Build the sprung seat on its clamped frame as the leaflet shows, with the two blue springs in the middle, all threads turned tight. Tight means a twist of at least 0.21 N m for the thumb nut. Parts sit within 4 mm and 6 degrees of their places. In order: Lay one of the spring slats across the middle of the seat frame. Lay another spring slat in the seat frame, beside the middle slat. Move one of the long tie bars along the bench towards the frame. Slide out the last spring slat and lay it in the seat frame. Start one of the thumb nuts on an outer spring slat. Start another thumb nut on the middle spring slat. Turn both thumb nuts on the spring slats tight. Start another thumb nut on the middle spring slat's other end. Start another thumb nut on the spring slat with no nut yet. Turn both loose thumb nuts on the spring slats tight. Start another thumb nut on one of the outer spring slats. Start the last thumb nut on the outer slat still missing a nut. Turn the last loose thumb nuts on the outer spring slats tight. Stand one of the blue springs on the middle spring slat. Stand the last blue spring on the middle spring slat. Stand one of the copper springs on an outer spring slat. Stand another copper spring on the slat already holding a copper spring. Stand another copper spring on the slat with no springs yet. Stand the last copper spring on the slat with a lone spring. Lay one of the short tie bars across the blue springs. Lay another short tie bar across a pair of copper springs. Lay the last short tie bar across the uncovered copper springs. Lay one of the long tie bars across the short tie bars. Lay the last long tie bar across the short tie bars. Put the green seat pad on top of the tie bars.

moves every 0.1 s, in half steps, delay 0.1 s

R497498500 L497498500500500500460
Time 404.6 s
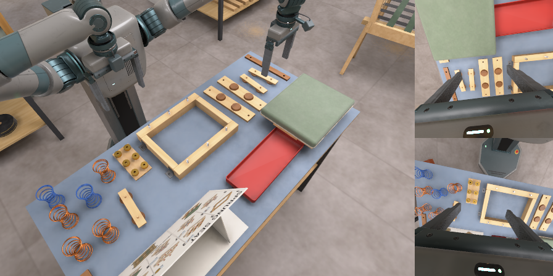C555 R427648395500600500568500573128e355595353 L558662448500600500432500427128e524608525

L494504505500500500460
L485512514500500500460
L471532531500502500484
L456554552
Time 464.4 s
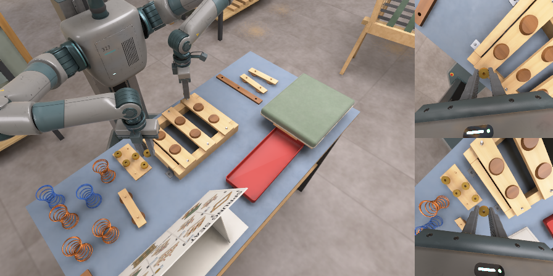C555 R444696375499600500599501514027e365623358 L469706455500600500512500401027e520608516

R662448565500392500500e666498553
R660460564500392497500e663506561
R659476563500394497500e658516567
R648506558500400497500e644530567
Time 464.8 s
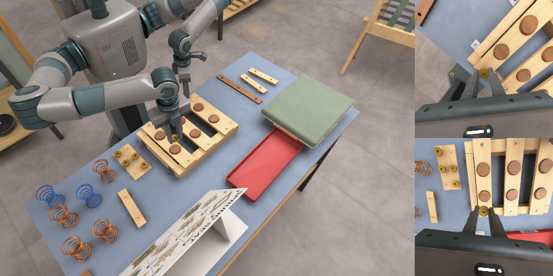C555 R470688384499600500575501567027e390623367 L469707455500600500512500401027e520608516

R631538551500410497500
R597576536500432497500
R562600524500456497500
R530598509
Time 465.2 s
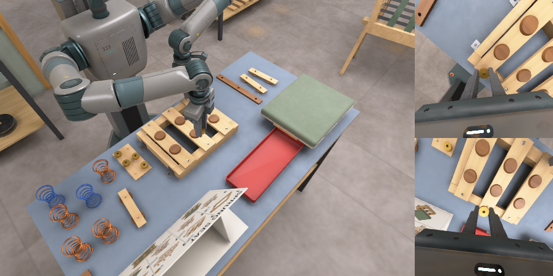C555 R490694392499600500536500593027e408631375 L469707456500600500512500401027e520608516

R510578502500490497500
R502546501
hold
hold
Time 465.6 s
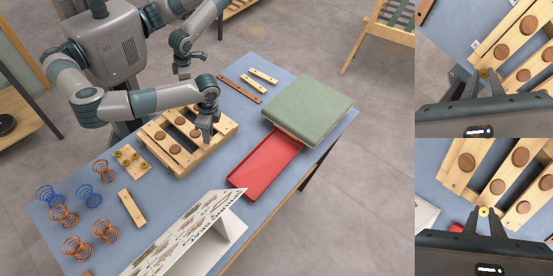C555 R493706393500600500530500595027e410637374 L469707455500600500512500401027e520608516

hold
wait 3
R496498499
R494498498
hold
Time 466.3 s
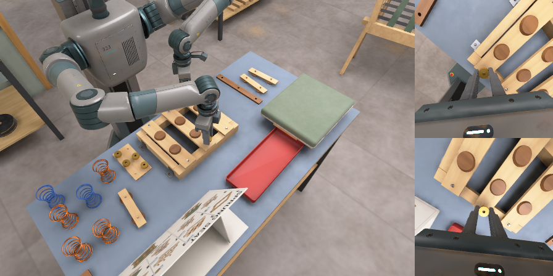C555 R493707393500600500530500595027e409637374 L469707456500600500512500401027e520608516

hold
hold
hold
R497508500 L497506500
R496518499 L497514500
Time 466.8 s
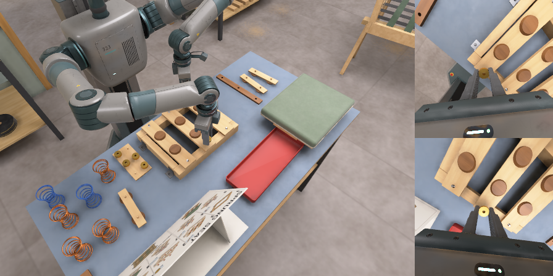C555 R492707393500600500530500595027e409637374 L469707455500600500512500401027e520608516

R496526499 L497520500
R497528500 L498522499
R497520500 L498522499
L497520500
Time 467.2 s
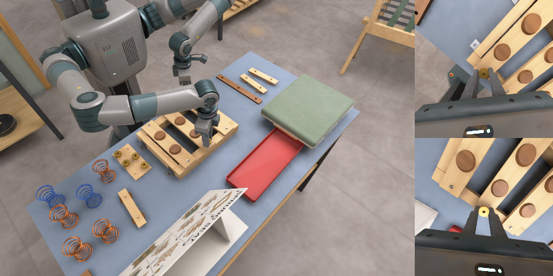C555 R492711393500600500530500595027e409639373 L469710455500600500512500401027e521610514

hold
R497500500500508500500 L499506502500508500500
R497502500500546500500 L497502500500546500500
R497502500500592500500e505490506 L497502500500590500500
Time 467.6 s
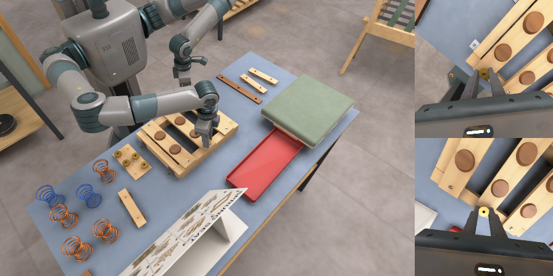C555 R492711393500600500535500594027e409639373 L469712455500600500507500400027e521611513

R497502500500630500500 L497502500500628500500
R497502500500648500500 L497502500500648500500e518540498
R497502500500656500500 L497502500500658500500
R497502500500660500500e506476512 L497502500500660500500
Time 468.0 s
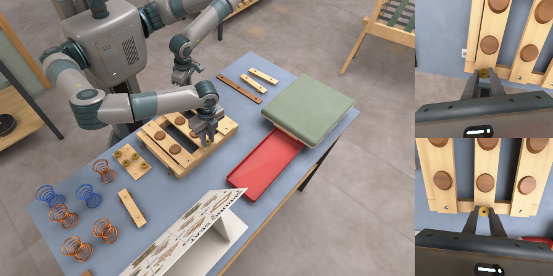C555 R492712393500600500589500546027e409636374 L469712455500600500438500421027e524617514

R497502500500662500500 L497502500500660500500
R497502500500662500500 L497502500500660500500e515538496
R497502500500660500500 L497502500500662500500
R497502500500660500500 L497502500500662500500
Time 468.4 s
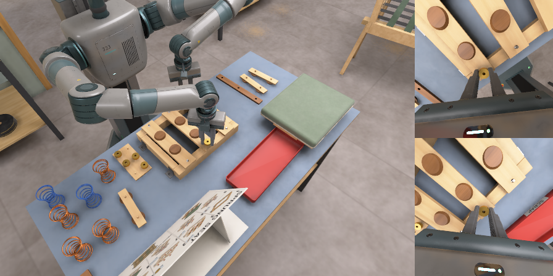C555 R492712393500600500592500461027e409631376 L469712455500600500400500497027e526622513

R497502500500660500500 L497502500500662500500e512538496
R497502500500662500500 L497502500500660500500
R497502500500662500500e509470521 L497502500498660499500
R497500500500662500500 L497502500498660499500e510536497
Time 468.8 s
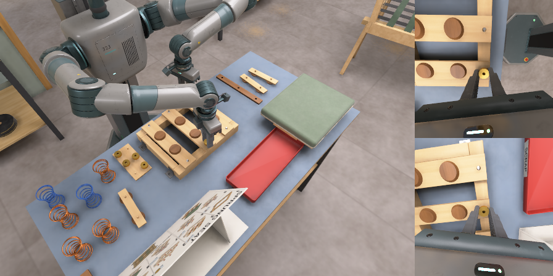C555 R492712393500600500529500404027e410627378 L469712455500600500434500575027e528628513

R497500500500660500500 L497502500500662500500
R497500500500660500500 L497500500500662500500e510532497
R497500500500658500500 L497500500500660500500
R497500500500656500500 L497500500500656500500
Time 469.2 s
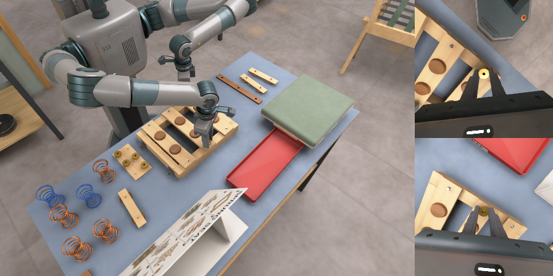C555 R492712392500600500445500417027e411621381 L469712455500600500515500599027e530632513

R497500500500654500500 L497500500500654500500e508530499
R497500500500652500500 L497500500500654500500
R497498500500652500500 L497500500500654500500
R497498500500652500500e517466539 L497500500500654500500e506528499
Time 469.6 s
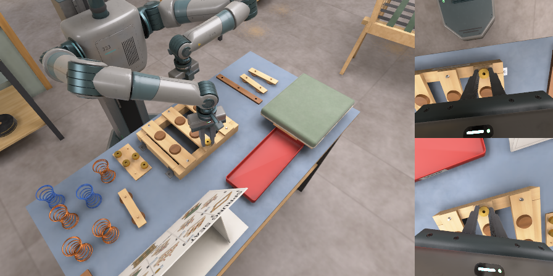C555 R492712392500600500401500486027e412616386 L469712455500600500584500555027e531637512

R497498500500624500500 L497500500500624500500
R497498500500578500500 L497498500500578500500
hold
hold
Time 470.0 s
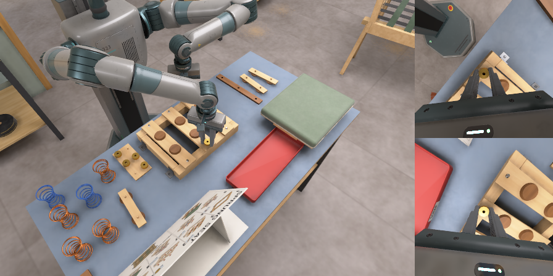C555 R492712392500600500408500538027e413611390 L469712455500600500600500504027e531639512

L497498500500504500500
hold
hold
R497498500500500500514 L497500500500500500514
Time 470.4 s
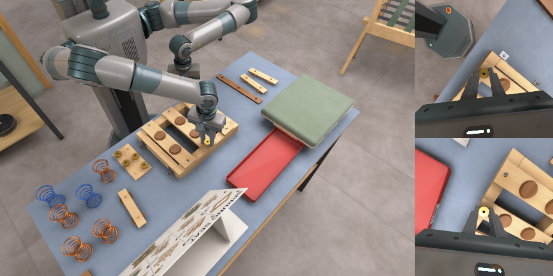C555 R492712392500600500408500539027e413611390 L469712455500600500600500502027e531639512

hold
hold
hold
R497498500500490500500e502516490 L497498500500490500500
R497498500500448500500e496536470 L497498500500448500500
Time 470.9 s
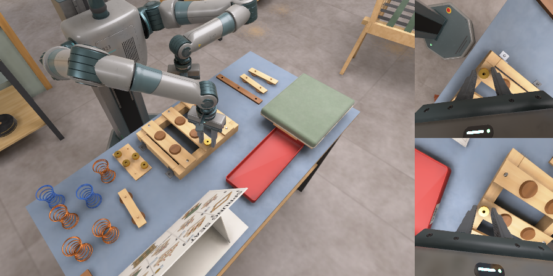C555 R492712392500600500408500539041e413611390 L469712455500600500600500503041e531639512

R497498500500402500500 L497498500500402500500
R498500499500368500500 L498498499500368500500
R497500500500352500500 L498498499500352500500e495476504
R497498500500346500500 L497498500500346500500
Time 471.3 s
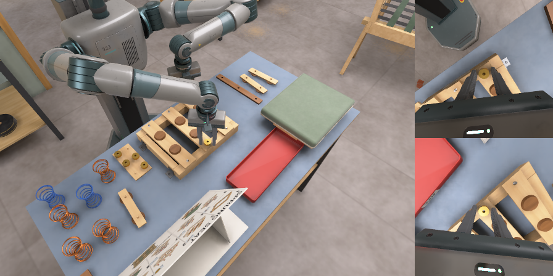C555 R492712392499600500401499490041e412618384 L469712455500600500586500551041e531637512

R497498500500344500500 L499498502500344500500
R497498500500344500500 L497498500500344500500e493472503
R497498500501344498500 L497498500500344500500
R497498500501344498500 L497498500500344500500
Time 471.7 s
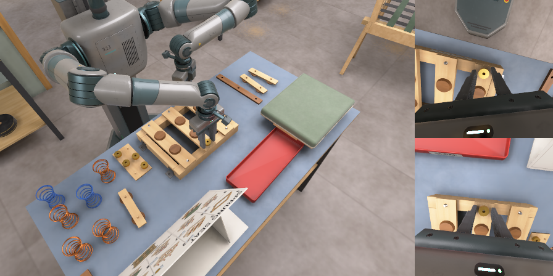C555 R492712393499600500442499418041e410624380 L469712455500600500519500598041e529632513

R497498500501346498500e498536482 L497498500500344500500e492472501
R497500500500344500500 L497498500500344500500
R499498502500344500500 L497498500500344500500
R497500500500344500500 L499498502500344500500e490472500
